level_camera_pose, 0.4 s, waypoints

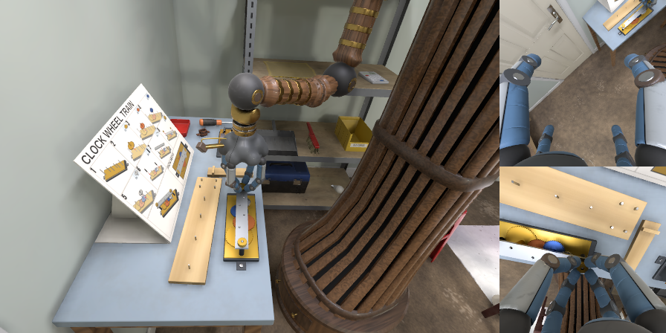R 6 500 556, 0 100 0, 50 -1 86, 18, tips 0 -19 179, 18 0 178, 0 19 178, -19 0 179. L 317 -7 -10, -51 86 -2, -8 -2 100, 195, tips 0 110 179, 110 0 179, 0 -110 179, -110 0 179. Camera 575, 4 61 79, 100 -6 0
R502625389500600500550499586018t500500500i500500500m500500500r500500500 L579498248449586498492498600195t500500500i500500500m500500500r500500500

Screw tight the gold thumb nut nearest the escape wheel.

R502625389501600501549499587017t500499500i501500500m500501500r499500500 L579498248449586497492498600195
